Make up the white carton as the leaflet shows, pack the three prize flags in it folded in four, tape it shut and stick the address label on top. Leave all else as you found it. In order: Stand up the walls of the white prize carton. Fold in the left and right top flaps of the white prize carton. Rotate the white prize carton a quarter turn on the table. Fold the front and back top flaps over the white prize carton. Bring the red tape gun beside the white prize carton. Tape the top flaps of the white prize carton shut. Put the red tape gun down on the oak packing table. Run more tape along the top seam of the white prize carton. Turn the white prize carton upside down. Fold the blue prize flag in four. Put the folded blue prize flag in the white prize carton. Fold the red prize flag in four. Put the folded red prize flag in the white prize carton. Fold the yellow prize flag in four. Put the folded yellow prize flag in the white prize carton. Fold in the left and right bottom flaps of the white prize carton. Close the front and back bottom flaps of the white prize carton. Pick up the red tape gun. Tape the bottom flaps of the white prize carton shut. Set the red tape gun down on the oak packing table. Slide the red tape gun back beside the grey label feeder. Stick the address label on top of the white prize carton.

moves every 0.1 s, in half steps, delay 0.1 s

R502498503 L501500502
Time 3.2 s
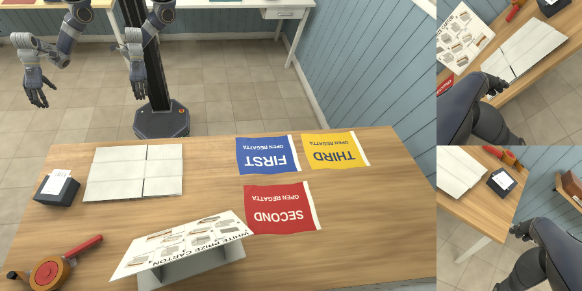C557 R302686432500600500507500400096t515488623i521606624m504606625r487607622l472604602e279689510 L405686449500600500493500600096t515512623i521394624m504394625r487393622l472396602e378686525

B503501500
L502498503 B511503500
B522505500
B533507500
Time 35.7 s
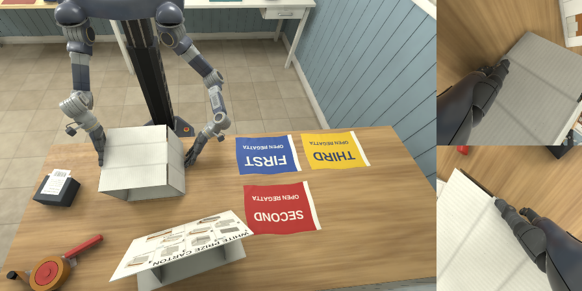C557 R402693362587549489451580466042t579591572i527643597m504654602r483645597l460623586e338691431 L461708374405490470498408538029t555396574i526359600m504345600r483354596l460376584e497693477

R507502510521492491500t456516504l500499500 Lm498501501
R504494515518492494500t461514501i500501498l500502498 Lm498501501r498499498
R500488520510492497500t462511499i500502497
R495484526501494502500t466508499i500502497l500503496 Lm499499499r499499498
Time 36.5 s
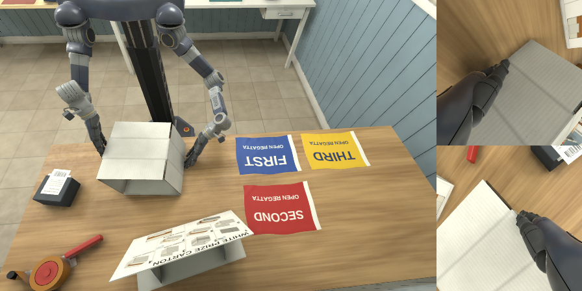C557 R399683369583554488446573458029t533604581i524641600m504654602r483645597l460623585e337690430 L461709374405490470498407537028t555396574i526359600m503347604r481356598l460376584e497693478

Rt514502494i504502496l500499500 Lm500498497r500499499
R498498501499500498500t512500496i503502496 Lm500497496r500499499
Rt508499499i502502496l500499501
R498500501500500500500t506499499i501502495 Lm500497495r500499499
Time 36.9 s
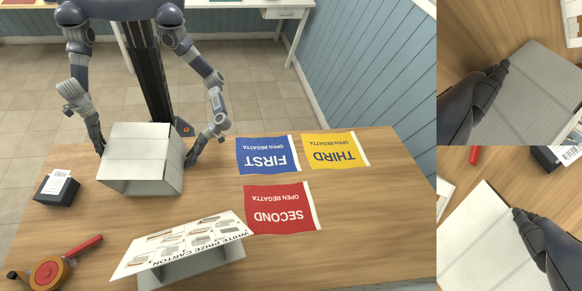C557 R399682369583554488446573457028t549606576i527642599m504654602r483645597l460622585e336690430 L461709374405490470498407537028t555396574i526359600m504348604r482356598l460376584e497693478

R501500502t505499499 L497500502i500501500m500496495
R507498502500500503500t502500499i500501496e497492492 L497500502498500504500m500496494r500499500
R510496503t500500499i500500498 L500500503499500506500i500497496m500496494
R510496503500500503500i500500499 L501502502499500506500m500497494r500498498
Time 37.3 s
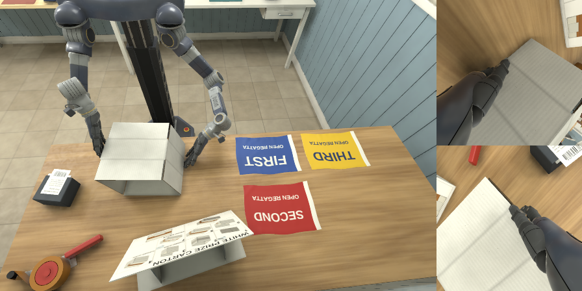C557 R400682369582556488445572457030t554605575i528645593m504654602r483645597l460623585e336689429 L461709374405488470500407537027t555396574i526362603m505347603r483356598l460376584e497693478

R510498503498500504500t502499500 L501502502499500506500m499497493
R510498503498500504500t502499500i500499501 L500500503m500496493
R510498503500500503500i499499502 L500502503499500506500m500496492r499498498
R510498503501500504500i499499503 L501502502m499495491
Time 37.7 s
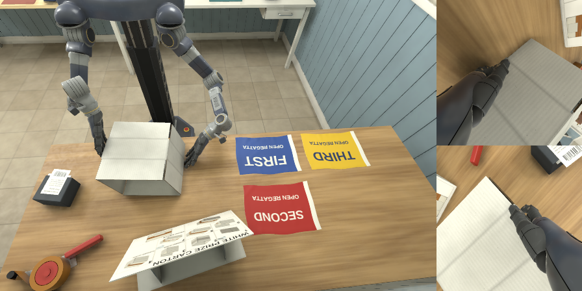C557 R402682370581558488443570457031t555604574i528645592m504654602r483645597l460623585e337688428 L462708374406486470502407538028t555396574i526360601m505346600r483355597l460376584e496694478

R511498504 L501502502500500503500m499494490r499498498
R512498503500500503500i500498503 L501502502498500504500m499497497r499501500
R511498502498498504500i500498503 L502502503499500506500m499498499
R510500503i500498503 Lr500503502
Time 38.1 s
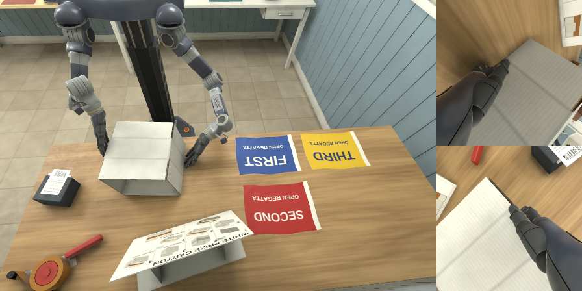C557 R405681370579560488441568457031t555604574i527645594m504654602r483645597l460623585e339686426 L463708374406483470505408539029t555396574i526360601m504346598r482355598l460376584e496694478

R510500503500500503500i500498503 L498502501501502504500m499498499r499498496
R511500504i500498503 L498502501r499497494
R510498503500500503500i500498504 L498502501501500504500m499498499r499496493
R510498503500500503500 L500502503499500506500m499496495r499497494
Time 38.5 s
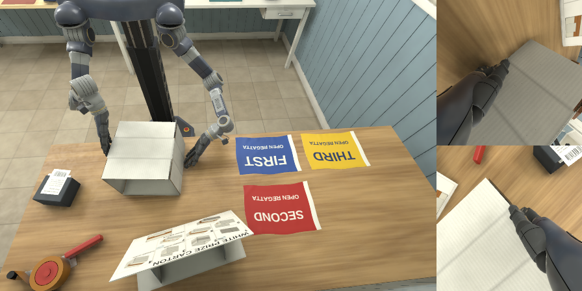C557 R408682370578562488440567456030t555604574i527644596m504654602r483645597l460623585e341685425 L464708374406481471507408538028t555396574i526360601m505346600r482356599l460376584e496694477

R510498503500500503500 Lm498497496r499497494
R510500503500500503500 L498502501501500504500m498497497r500498494
R510500503500500503500i500499500 L500502503501500504500m498496496r500498494
R510500503500500503500 L500502503501500504500m498497497
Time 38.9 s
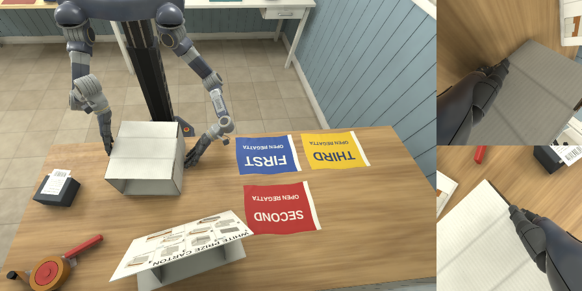C557 R410682370576564487438565456030t555604574i527642598m504654602r483645597l460623585e343683424 L464708374407478470509408539028t555396574i526360601m505346601r482355595l460376584e495694477

R510498503500500503500i500501499 L500502503501500504500m498499499r500498495
R511498504500500503500i500500501 L500502503501502504500r500498497
R511500504500500503500i500499501 Lr499498498
R510500503500500503500 L500502503500500503500r499498499
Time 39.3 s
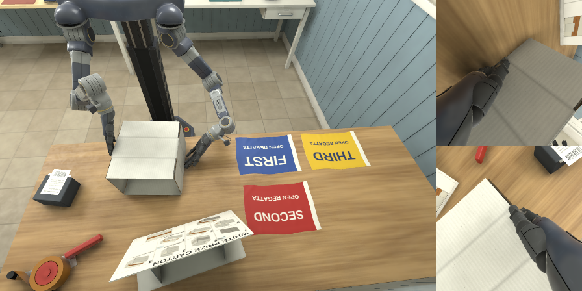C557 R413682371574566487436563457030t555604574i527643597m504654602r483645597l460623585e345682423 L465708374407476471512408538028t555396574i526360601m505346601r482355593l460376584e495694477

R510500503500500503500 L500502503499500506500r499498499
R510502503500500503500 Lm498499499r499499500
R510502503500500503500 L497502502501500504500m498500500
R510500503500500503500 L500504503r499499500
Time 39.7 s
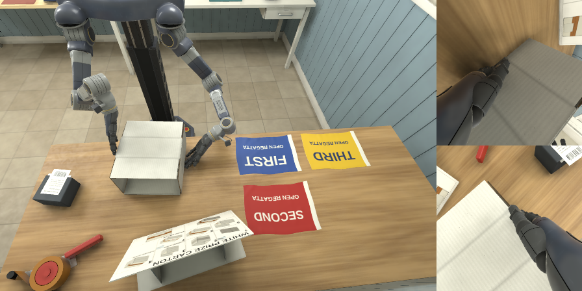C557 R415682371573568487435562456029t555604574i526641600m504654602r483645597l460623585e347681423 L466708374408474471513409539028t555396574i526360601m504346601r482354595l460376584e495695477

R510500503500498503500i500502497 L500502503501502504500r499499500
R510500503500498503500i500502496 L497502502499502506500r499499500
R510500503500500503500i500502496 L497502502r499500501
R510500503500500503500i501502495 L497502502501500504500r499500500
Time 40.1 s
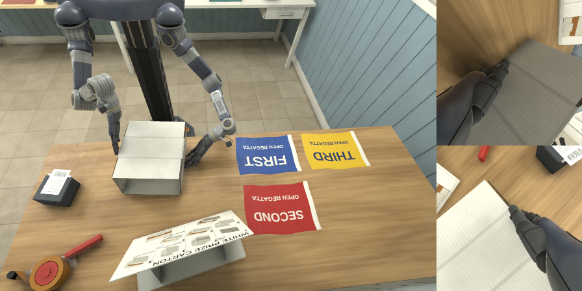C557 R417682371571569487433560456029t555604574i526641600m504654602r483645597l460623585e349680422 L466709374409471471516409539028t555396574i526359601m504347602r483355597l460376584e495695476

R510500503500500503500i501503494 L497500502499500506500
R510502503i501503494 L497500502r499499499
R508502504498500501500i500501496 L498500504501500504500
R508500504500500503500 L500500503501500504500
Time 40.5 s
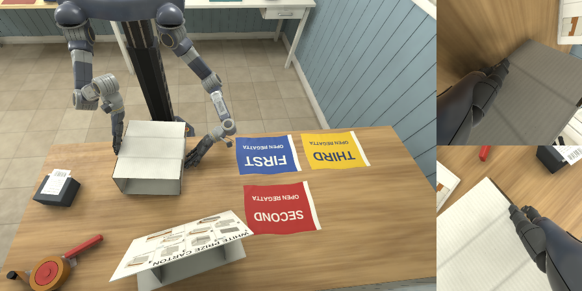C557 R420683371569571487432559456031t555604574i527646592m504654602r483645597l460623585e351679421 L467709374409469471518410540028t555396574i526359601m503347602r482355597l460376584e494695476

R510500503500500503500i500500499 L500502503499502506500m500499498
R510502503i500500501 Lr498499500
R510502503498500501500i500499502m500501499 L498500501501500504500
R510502503500500503500i500498503 L498500501501500504500m501500500
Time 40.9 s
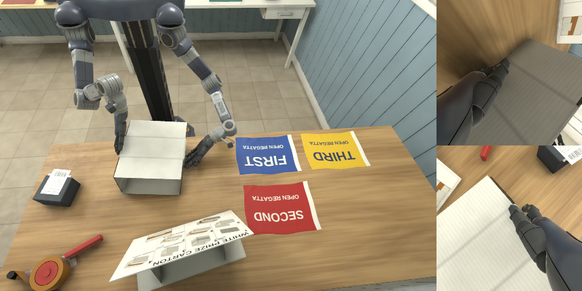C557 R422683371568572487431557456032t555604574i527646591m504654601r483645597l460623585e353678421 L468709374410467471520411540028t555396574i526359601m503347602r483355598l460376584e494695475

R510502503i500498503m500499501 L500502503499500506500
R510502503i500498504 Lr498500500
R508502504500500503500i500498504e504490495 L497500502501500504500m500499500r498500500
R508502504i500498504 L497500502501500504500r498500500
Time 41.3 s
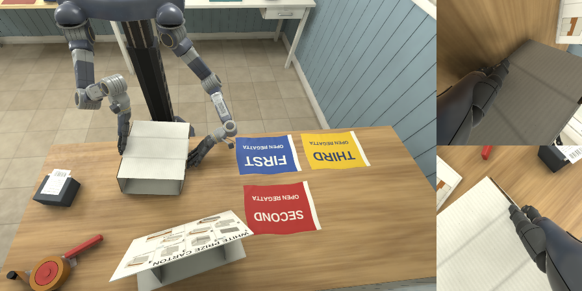C557 R425684372567573487430556456031t555604574i527646593m504654602r483645597l460623585e355677421 L468709374411464471522411540028t555396574i526359601m504347602r483355598l460376584e494695475

R510502503 L500500503499500506500r498501501
R510502503i500498503 Lm500499498
R510500503i500498504 L500500503500502503500
R508500504i500497504 L500500503499502506500r498500500
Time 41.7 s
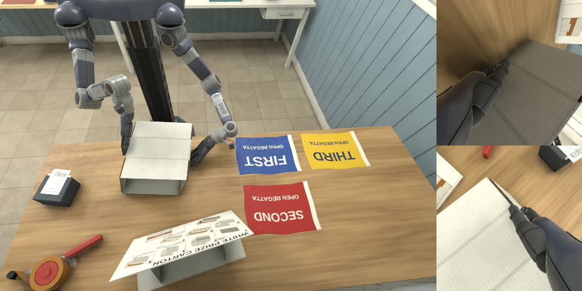C557 R427685372566574486429555456031t555604574i527645595m504654602r483645597l460623585e356676420 L469709375412462471525412540028t555396574i526359601m505347603r482356599l460376584e493696475

R508502504i500496505 Lr499500499
R510502503498500501500i500498503 L500500503500500503500m499500500r499500499
R510502503i500498502 L500500503500500503500r499499498
R508502504i499497503 L501498502501500504500r499498496
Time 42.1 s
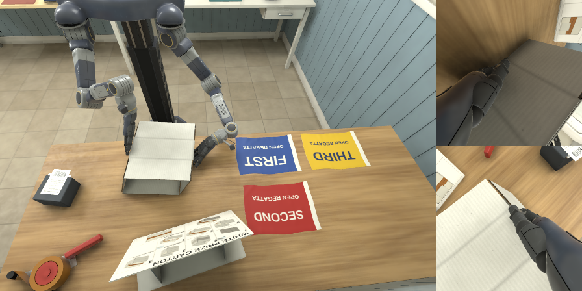C557 R430685372565574486429554456030t555604574i527644597m504654602r483645597l460623585e358676420 L470709375413460472527413540028t555396574i526359600m505347602r482356598l460376584e493695474

R508502504i499496504 L501498502501500504500m500499499r499498497
R510502503501500502500i499499501 L502500503498500504500m500499500r499499498
R510502503 L502500503498500504500r499498498
R510502503
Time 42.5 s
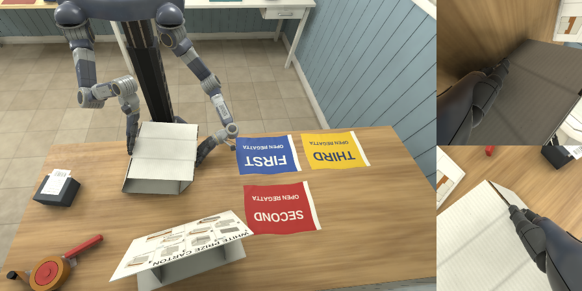C557 R432686372565575486428554456029t555604574i526642599m504654602r483645597l460623585e360675421 L470709375414457472530414541028t555396574i526359600m504347602r482355596l460376584e493695473

R510502503i501500500 L501500502500500503500m500499498r499500500
R508502504 L502500503500500503500m500499499r499499499
R508502504 L502500503500500503500m500500499r500499499
R510502503i500499500 L504500502500500503500m501499498r500499499
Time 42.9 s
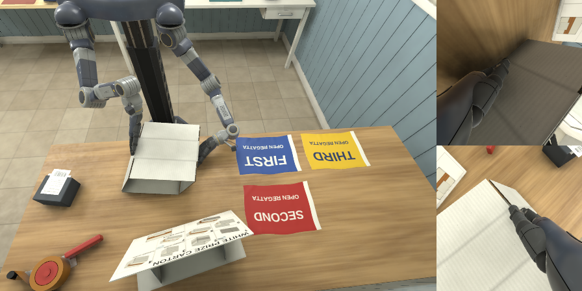C557 R434687373564575486428554456030t555604574i527643597m504654602r483645597l460623585e361674421 L471710375415455472532414541028t555396574i526359600m504347603r482355597l460376584e493695473

R510502503 L502500503500500503500m501498496
R508502504 L502498503500498503500m500500499r500499499
R508504504i499498502 L501500502500498503500i500501500
R508504504i499499502 L501500502500500503500m499501502
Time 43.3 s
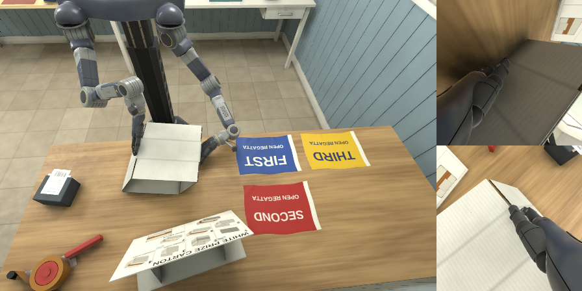C557 R437688373564575486428554456030t555604574i527643597m504654601r483645597l460623585e363674421 L472710375417453471534415541028t555396574i526359600m505347601r482355597l460376584e493695472

R508504504 L501500502500502503500i501497496m500499499r500499500
R508504501i500499502 L501500502500500503500m500499500r500499500
R510504503i500500501m501499500 L501500502500500503500r500499499
R508504504i501500500 L502500503500500503500r501500500
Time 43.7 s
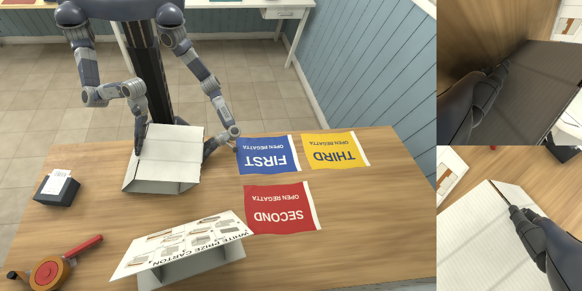C557 R439689373564575486428554456030t555604574i526643598m504654601r483645597l460623585e364674421 L473710375418451472536416541028t555396574i527360601m504347602r482355598l460376584e493695471

R508504504i500501499m501499501 L502498503500500503500m500499498r500498498
R507504502i500501499m500498502 L501498502i500497496m500499498r500498497
R507504502i500501498m500499501 L500498503498500501500m500500499r500501501
R508504504i500502497m499499502 L500500503r501499499
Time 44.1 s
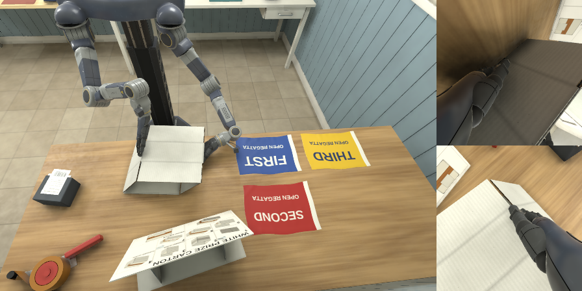C557 R441690373564575486428554456030t555604574i527643597m505654601r483645597l460623585e366674422 L474710375419449472538417541028t555396574i527360601m504347602r482355597l460376584e493695471

R508504504i500501499m499499502 Lr500498497
R507506502i500499500 L501498502501500502500r500499498
R507506502i500499501 Lr501502501
R507506502 L500498503498500501500r500498497
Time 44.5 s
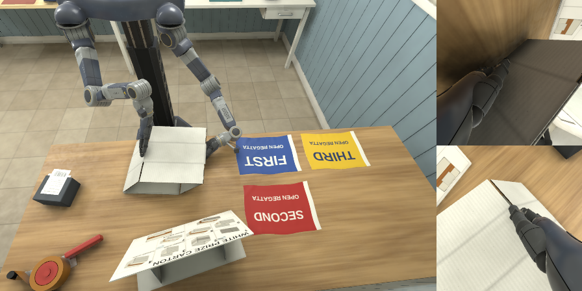C557 R443691374565575486428554456030t555604574i527643597m504654601r483645597l460623585e367674422 L474710375419448472539417541028t555396574i526360601m505347602r483356598l460376584e493695470

R507504502 L500498503m500499500r500498496
R508504504 Lr500497494
R508506504m500498502 Lr500498495
R507506502 L498498501m500499499
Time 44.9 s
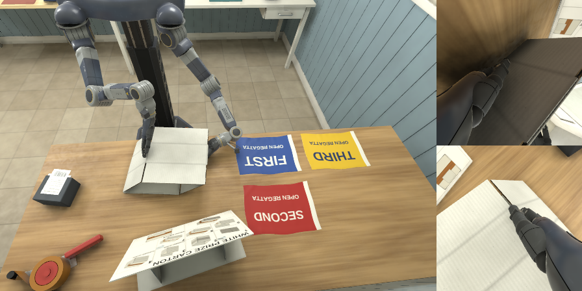C557 R445693374564575486428554456030t555604574i527644596m504654601r483645597l460623585e369673423 L475710375419448472539418541028t555396574i526360601m505347602r483355598l460376584e493695470

R507506502 L498498501m500500499r500500497
R507506502 Lm500499499r500499496
Lm500499498
L500500503m500501500r499498497
